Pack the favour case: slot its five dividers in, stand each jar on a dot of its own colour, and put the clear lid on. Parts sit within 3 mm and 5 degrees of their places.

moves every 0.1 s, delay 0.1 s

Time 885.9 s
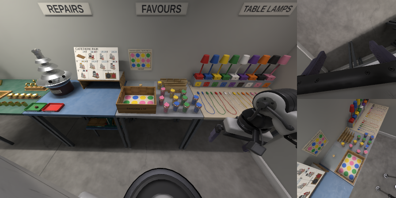C542 R575601296499600500405499531110e583565209

hold
B503500500
B510499502
B520497504
B531496505
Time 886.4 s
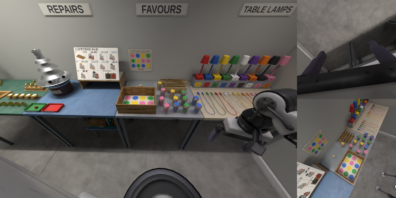C542 R575601296499600500405499531110e583565209

B541494506
B550494508
B557493510
B563492511
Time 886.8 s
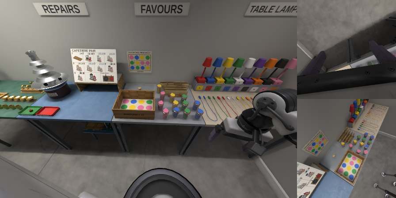C542 R575601296499600500405499531110e583565209

B568491512
B572491512
B574491512
B574491512
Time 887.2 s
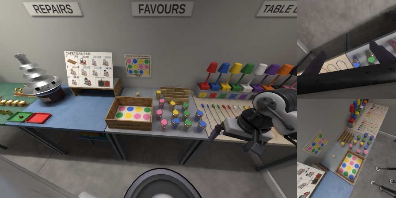C542 R575601296499600500405499531110e583565209

B572491513
B569491512
B565492511
B560492510
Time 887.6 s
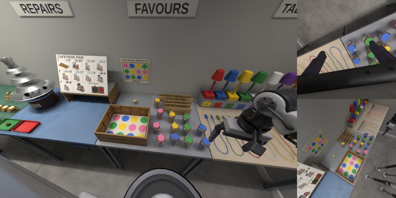C542 R575601296499600500405499531110e583565209

B552493509
B544494507
B534496506
B525497504
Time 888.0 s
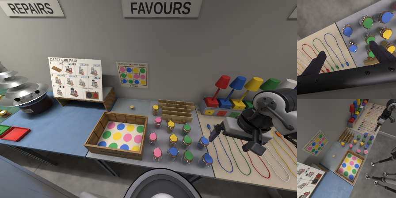C542 R575601296499600500405499531110e583565208

B514498503
hold
hold
hold
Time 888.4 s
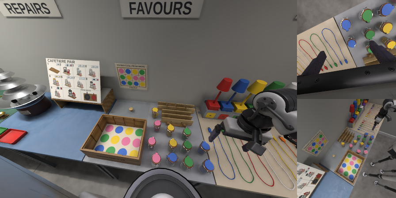C542 R575601296499600500405499531110e583565209

hold
hold
hold
hold
R498501505500502500500e500493503
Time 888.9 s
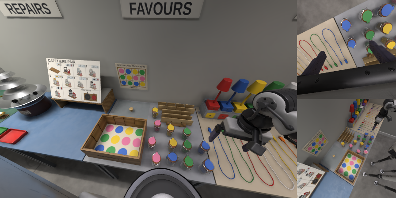C542 R575601296499600500405499531110e583565209

R495502510500505500494e500485507
R492502518500509500500
R489503524500512500488
R486505532500515500500
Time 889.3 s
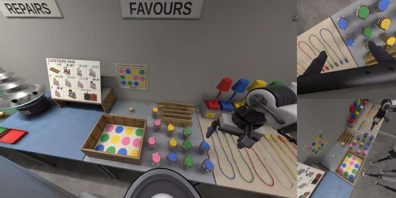C542 R572602303499600500409499541098e584560214

R484506537500518500493
R483506541500520500500
R483506542501521500494
R484506543501521499500
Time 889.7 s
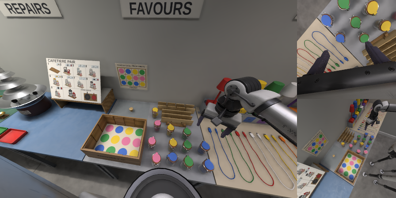C542 R566604318499600500423500564085e588554231

R484507542501521499493
R484507542500520500500
R485507542500520500493
R486507543501520500500
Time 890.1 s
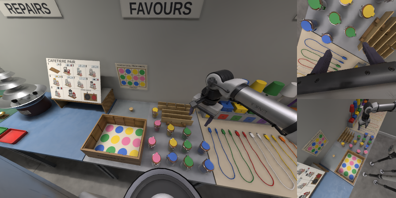C542 R559607335500600499444501583071e588550249

R487507544501521500494
R487507544501521500500
R488508544501521500493
R489508544501520500500
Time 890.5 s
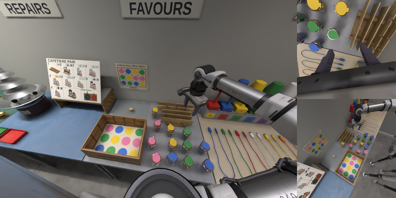C542 R554610352500600500470500595058e586549268

R491508544501520500492
R492508544500520500500
R494509543500520500496
R495508539501517499500
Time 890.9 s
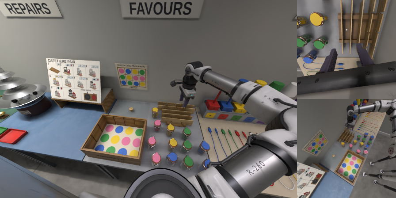C542 R551614370499600499498501600046e580550285

R497507532501514499500
R498505523501510500500
R500504515501507500500
R500502507
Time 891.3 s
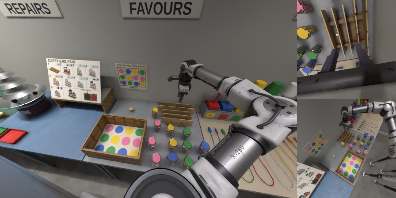C542 R550616380500600500514500599046e576552294

R500500502500501500497
R500500500500500500497
hold
hold
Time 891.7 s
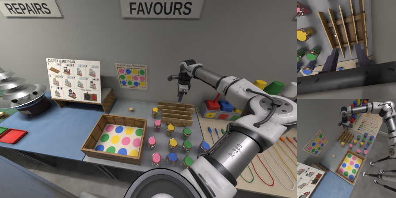C542 R550616381500600500515500599043e576552294

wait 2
R501509503
R502520507500500500493
R504534512
R505542515500500500487
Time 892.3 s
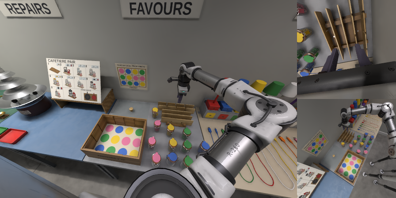C542 R550623383500600500515500599043e576556297

R505549517
R505551517500499500486
R504548513
R503542508500500500500
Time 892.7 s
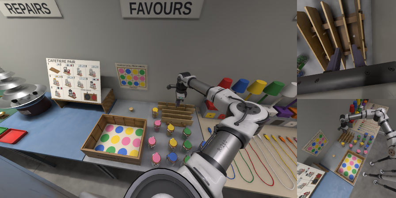C542 R552643389500600499514501599028e574568303

R501533504
R501525501
R500514500
hold
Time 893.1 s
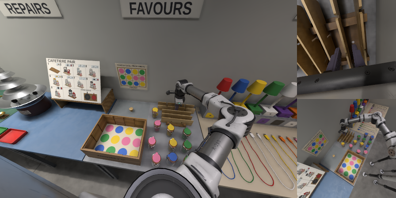C542 R553654390500600499514501599028e573574305

hold
R500500500500500500472
hold
hold
hold
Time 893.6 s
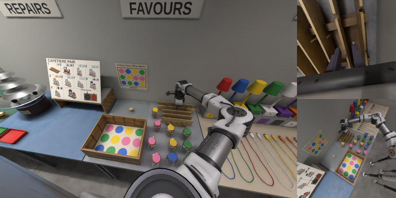C542 R553654390500600499514501599013e573574305

hold
hold
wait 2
R500491500
R500480500
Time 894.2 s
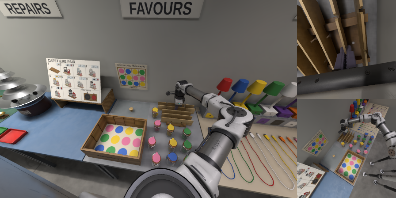C542 R553653390500600499514501599003e573573305

R500467500
R500460499
R499452499
R496447497
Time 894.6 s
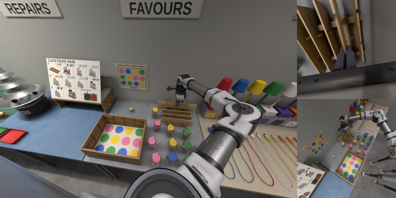C542 R553638390500600500514500599003e573565303

R486450491e498468492
R474459482
R463475474500500499500
R457489470
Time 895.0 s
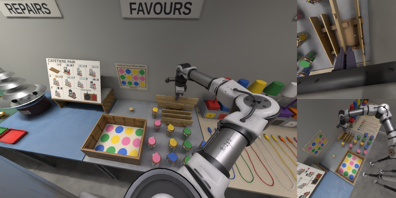C542 R544621384501600500514500599003e573554299

R453498469
R453500468499500500500
R452500467499500499500e502503499
R452500467e501506502
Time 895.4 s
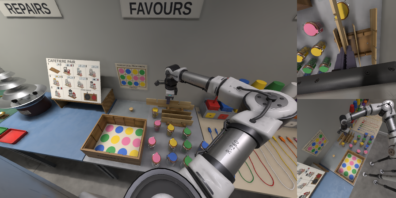C542 R525621371502600500514500599003e574550297

R453501468
R453500468
R452500468500500499500e493501511
R453500468e492510516
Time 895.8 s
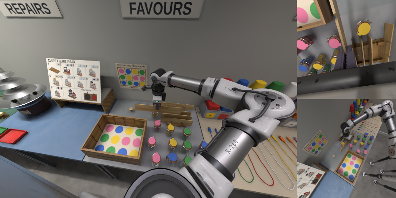C542 R506621358503600500514500599003e572550299

R453500468
R453500468
R452500467
R452500468499500499500
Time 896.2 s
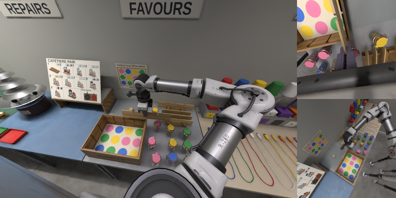C542 R487621345504600499515500599003e566551306

R453500468e473502527
R453499468e471511530
R453500467500500500500e468508529
R453501468
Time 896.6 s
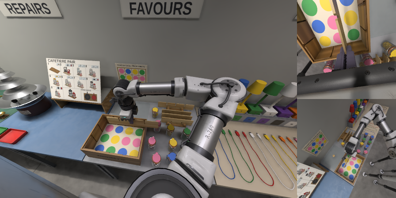C542 R468620332505600499515500599003e554552317

R456503470
R461505474
R470506479
R478506485
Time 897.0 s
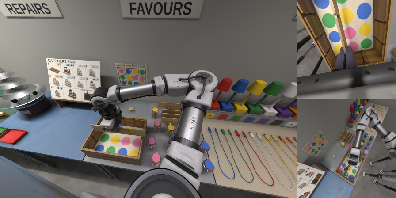C542 R453622321506600499515500599003e539550326

R488503492
hold
R500500500
hold
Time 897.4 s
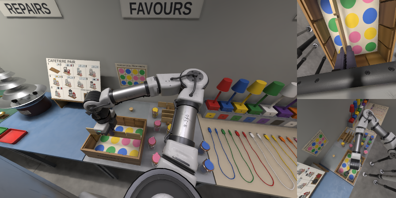C542 R450623319505600499515500599003e536550327

hold
R499506499
R499511499500499500500
R498512499
R498508500
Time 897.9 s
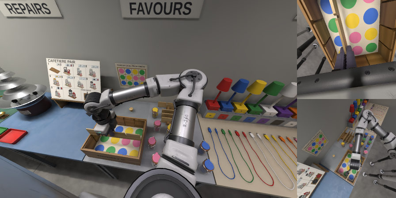C542 R449626319506600499514500599003e535552328

R498506499500500501500
R499505500500500502500
R500505500501500503500
R500505500501500503500
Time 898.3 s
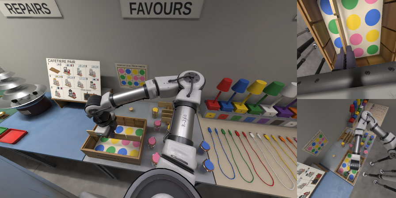C542 R449628318504600499514501599003e536553328

R500508500
R500511500500500502500
R500516500
R500520500
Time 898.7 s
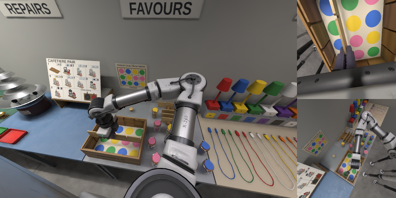C542 R449632318500600500514500599003e537556329

R500524500
R500527500
R500528500
R500527500
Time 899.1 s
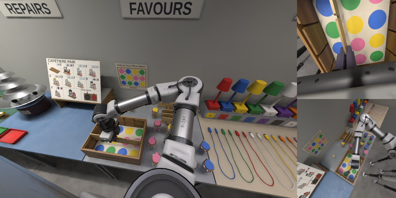C542 R449642318500600499514500599003e536561330

R500524500
R500520500
R500515500
R500511500
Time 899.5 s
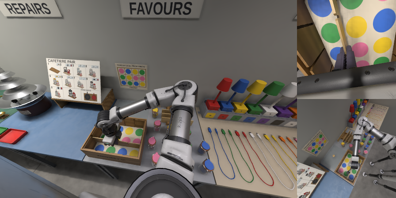C542 R449651318500600500514500599003e534565332

hold
hold
R500502500500500500525
hold
hold
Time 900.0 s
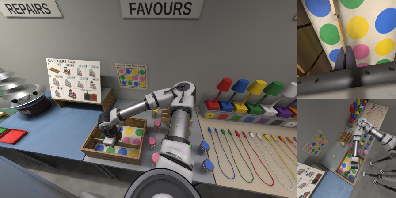C542 R449653318500600500514500599003e534566332

hold
R500501500
hold
hold
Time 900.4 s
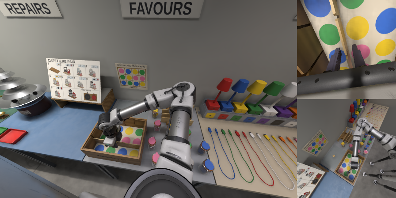C542 R449653318500600500514500599028e534566332

hold
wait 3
R500498500
R500490500
R500479500
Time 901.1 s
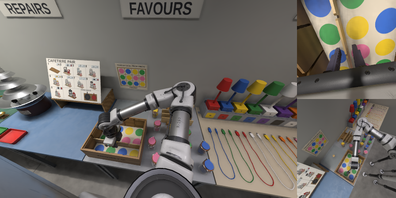C542 R449652318500600500514500599028e534565332

R500466500
R502458501
R509454507
R518457514
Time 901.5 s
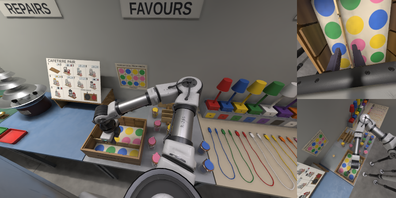C542 R450636319500600500514500599028e538557328

R530471523
R539486529500501500503e540500477
R545497533501501500500e541506475
R546501534501500499505
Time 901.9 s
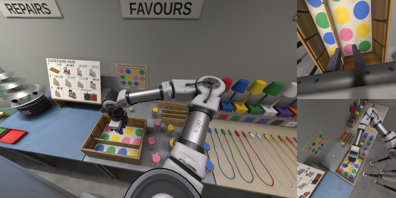C542 R464629330500600500514500599028e553555319

R546502534
R545501534501500500506
R545501534
R545502533
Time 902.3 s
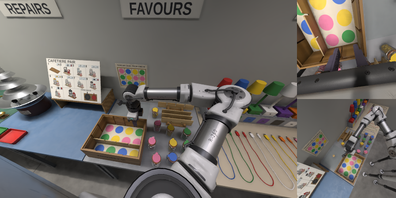C542 R482629344500600501514499599034e566557309

R545502534501500499500
R546501534501500499503
R546501534
R545501533
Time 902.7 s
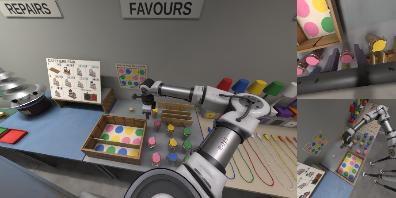C542 R501630357500600502514498599037e573560302

R544501533501500500500
R545501534501500500503
R545501534
R545501534501500499500
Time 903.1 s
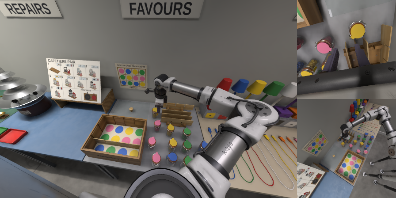C542 R518630371500600503514497599040e575562299

R545501533
R545501533502501499503
R545503534
R544504534
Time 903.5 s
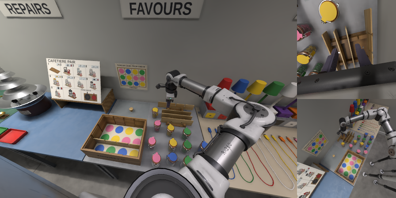C542 R537631385500600504515496599043e575565300

R541507531
R535509527
R528510521
R519508515
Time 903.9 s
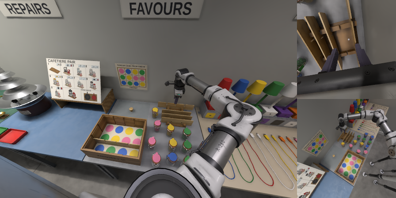C542 R551634395501600504515496599043e572569305

R510505508501500500500
hold
hold
R500499500
hold
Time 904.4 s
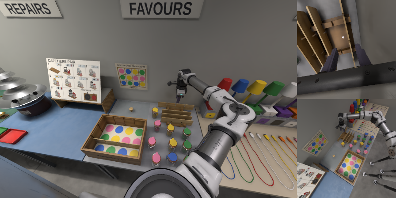C542 R554636398501600505515495599043e572570306

R500506502500500500491
R500517504
R501529505500499500485
R501536505
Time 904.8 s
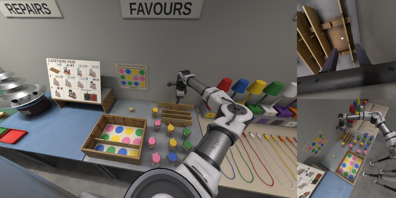C542 R554641399501600505514495599037e571573307

R500536504500500500500
R500530503
R500520502
R500510501
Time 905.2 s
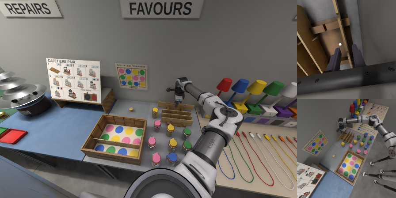C542 R554654400501600505514495599028e570580309

hold
hold
R501500500500500500472
hold
R500500500
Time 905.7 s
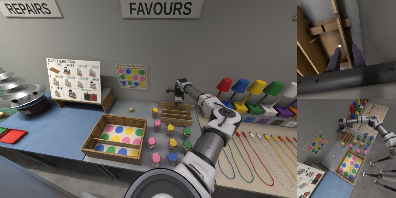C542 R554654400501600505514495599026e570580309

hold
hold
hold
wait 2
R500490500
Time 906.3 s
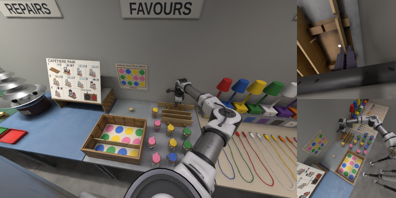C542 R554654400501600505514495599003e570580309

R500479499
R500466498
R500458497
R498449497
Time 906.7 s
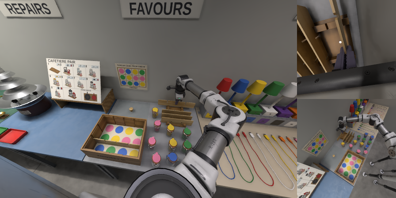C542 R554643399501600505514495599003e571574308

R494446494
R482451487
R470461480499500500500
R458478474499500499500
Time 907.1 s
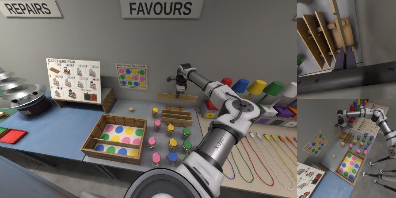C542 R548623395501600505514495599003e572563304

R452491471
R449499470498500499500
R449500470
R448500470
